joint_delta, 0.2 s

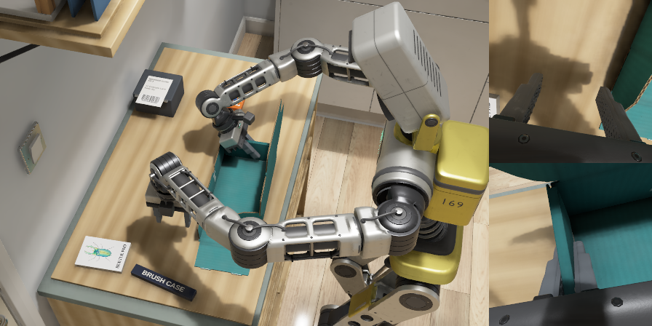R joints 81 16 -98 57 111 -107 -142, 435 -123 39, -61 -4 -79, -7 100 0, 9. L joints 86 24 -92 61 88 -85 -48, 572 168 64, 1 0 -100, -100 -8 -1, 64. Torso joints 415. Base. Camera 146 1031 1452, 17 -61 -78, -96 -27 0

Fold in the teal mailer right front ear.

R498499501496502498496497 L480534496586480518554500 B500500500
